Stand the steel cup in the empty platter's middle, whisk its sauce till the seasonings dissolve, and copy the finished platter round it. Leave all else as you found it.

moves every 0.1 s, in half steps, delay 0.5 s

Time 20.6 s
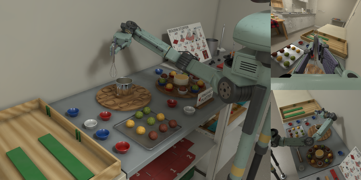C527 R478586529470517406405491529011e571610549

hold
hold
Re508492502
Re515480506
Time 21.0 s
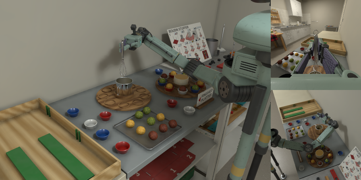C527 R487585538462503408408500538011e582618551

Re520466509
Re524456510
Re523458508
Re523454506
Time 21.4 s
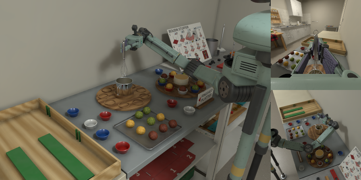C527 R488586540462503408408500538011e582618551

Re516460504
hold
hold
hold
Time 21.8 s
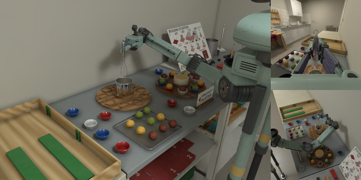C527 R488586540462503408408500538011e585612553

hold
R500524498
R500552498e508524500
R500570500498502500500e512534501
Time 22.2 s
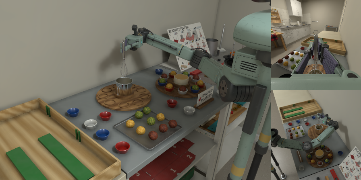C527 R488586540462503408408500538011e588605554

R500572500e513534499
R500566500
R500560500
R500552500
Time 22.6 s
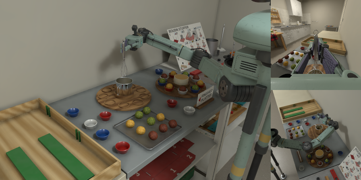C527 R488588540462504408408500538011e589606554

R496540499
R482522491
R469506484
R485500476
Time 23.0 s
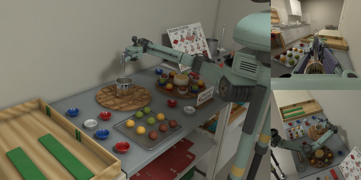C527 R488603539461502408408500539011e591613553

R514500477
R536498488
R541500502e542500504
R534500519
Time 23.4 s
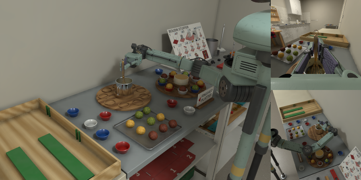C527 R487611539461503408408500539011e590617553

R525498531
R507498539
R488500538
R470500528
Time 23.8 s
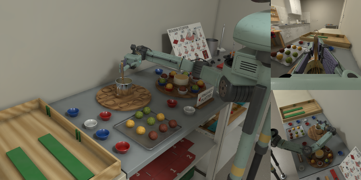C527 R488611535461503408408500539011e593619553

R459500514
R459500492
R467500475
R483500463
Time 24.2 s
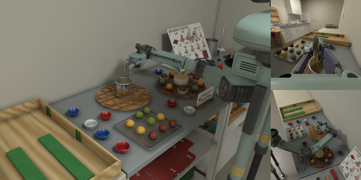C527 R493611541461503408408500539011e596618553

R500500459
R521500464e542506506
R535500476
R542500498
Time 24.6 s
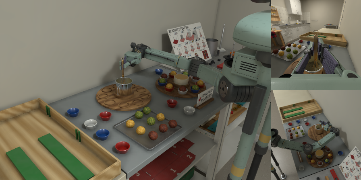C527 R487611544461503408408500539011e586616552

R539500518
R526500535
R508500543
R484500537
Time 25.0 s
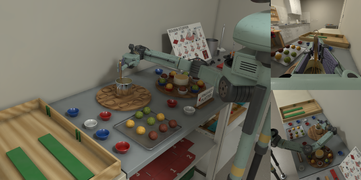C527 R485611536461503408408500539011e590618553

R466500527
R457500506
R456500485
R472498464
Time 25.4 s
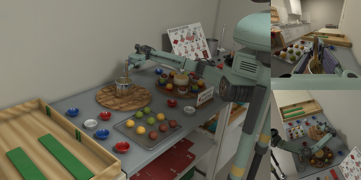C527 R493611539461503408408500539011e596618553

R493498455e522504503
R520500462
R539500475
R549500504
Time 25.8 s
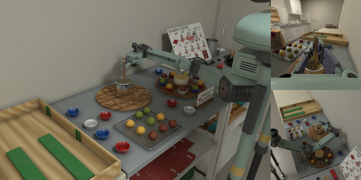C527 R487611544461503408408500539011e587616552

R540500529
R514500545
R484500548
R457500524
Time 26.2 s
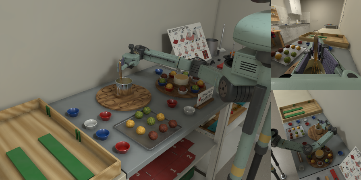C527 R485611536461503408408500539011e590617553

R449500491
R469500461e490498500
R496500450e530504503
R533500467
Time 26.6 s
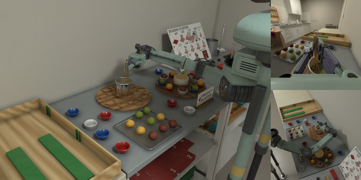C527 R492611540461503408408500539011e595618553

R553500495
R539500533
R508500551
R468500535
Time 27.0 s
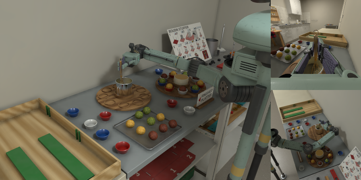C527 R484611540462503408408500538011e586617552

R446500501
R466500465
R503500447
R540500473e556508508
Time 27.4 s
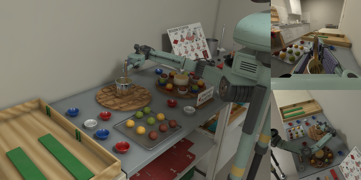C527 R492611538460503408408500540011e596618553

R552500513
R522500543
R480500547
R454500511
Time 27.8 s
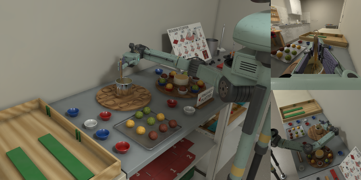C527 R484611540462503408408500538011e586617552

R454500470
R495498453
R536500464e560508507
R548500506
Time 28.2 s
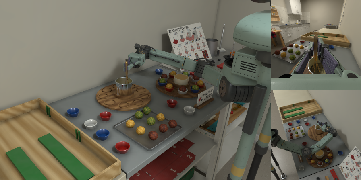C527 R492611540460503408408500540011e595618553

R532500543
R489500545
R453500523
R456500479
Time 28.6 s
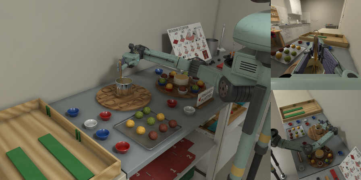C527 R485611537462503408408500538011e588618552

R484500449
R528500462
R553500495
R535500534e517494504
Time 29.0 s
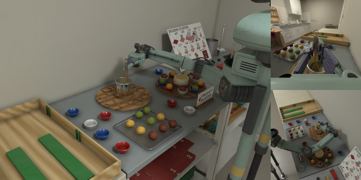C527 R490611543461503408408500539011e592617553

R503500554e471480501
R488500540
hold
R500498502
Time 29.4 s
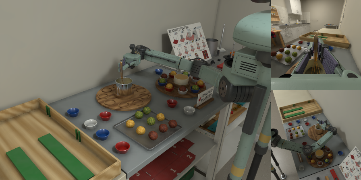C527 R487611536461503408408500539011e591618553

hold
hold
hold
hold
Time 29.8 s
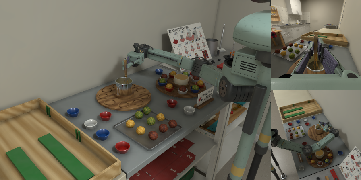C527 R490611544461503408408500539011e591616553

R470502486
R452502469500498500500
R477502453
R522500454
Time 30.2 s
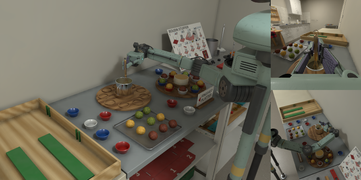C527 R490611544461503408408500539011e590616553

R548500489
R546500530
R506500549e479484501
R464500536e441476496
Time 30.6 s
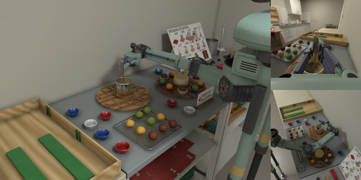C527 R485611541462503408408500538011e586616552

R452500492
R469500457
R513500456
R547500477
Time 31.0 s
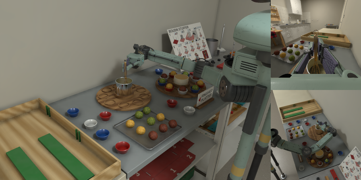C527 R491611539461503408408500539011e594619553

R544500521
R516500551
R473500541
R446500503
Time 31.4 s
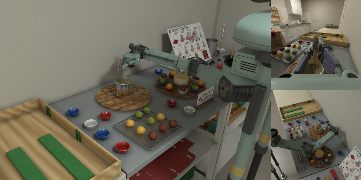C527 R485611541462503407407500538011e586616552

R464498464e484494498
R503498447
R541498475
R552500513
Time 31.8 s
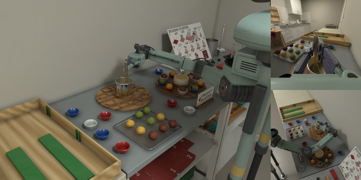C527 R491611542461503408408500539011e593618553

R520502544
R478500546
R454500509
R456500468
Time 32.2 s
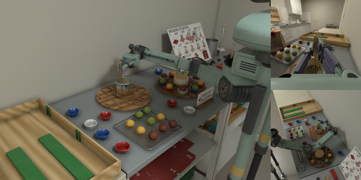C527 R485611537462503408407500538011e589617553

R494500451e524508502
R536498464e560508507
R548500506
R531500543
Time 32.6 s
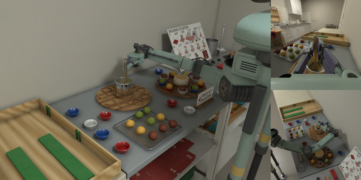C527 R491611542461503408408500539011e590617553

R488502547
R453500521
R456498479
R484498449
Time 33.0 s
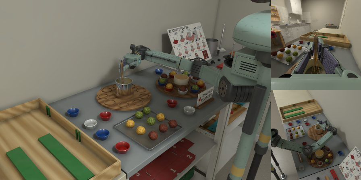C527 R488611536462503408408500538011e592618553

R526500461
R552500497e560502507
R536500536e522494503
R499498553e469484499
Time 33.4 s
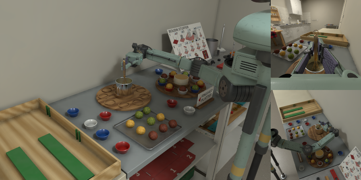C527 R487611543462503408407500538011e587617552

R461502525
R446502484
R478500455
R522498454
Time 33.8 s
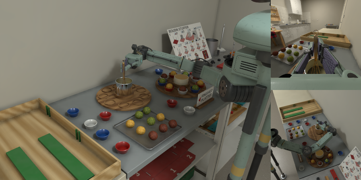C527 R490611537461503408408500539011e594618553

R548498489
R544500530
R505502547
R464500536e439480495
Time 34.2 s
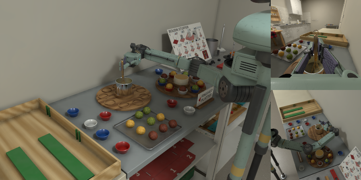C527 R485611541462503407407500538011e586616552

R452500494e451482496
R466500456e492498498
R510500453
R547500477
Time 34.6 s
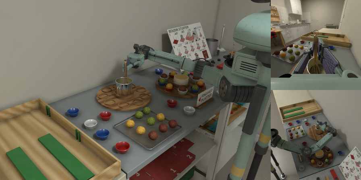C527 R492611539461503408408500539011e595619553

R546500522
R516500551
R471500540
R446500503
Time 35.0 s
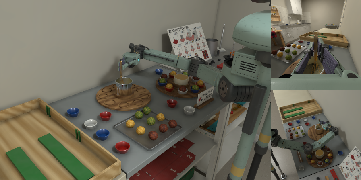C527 R484611539462503407407500538011e587616552

R466498465
R503498447
R540500473e562506507
R552500513e550498506
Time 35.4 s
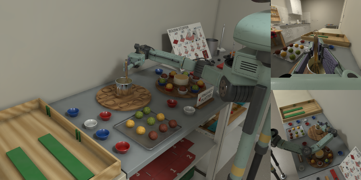C527 R491611542461503408408500539011e593618553

R520500544
R480500547
R452500511
R454500468
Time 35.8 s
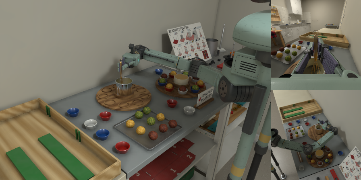C527 R485611538462503407407500538011e589618552

R496500451
R538500464
R550498506
R531500543
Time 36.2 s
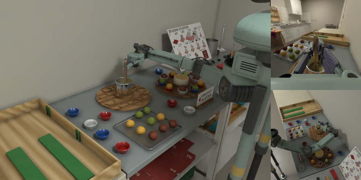C527 R490611543462503408408500538011e590616553

R487502544e463478499
R451500521e437476495
R456498479e464496495
R484500449e512510501
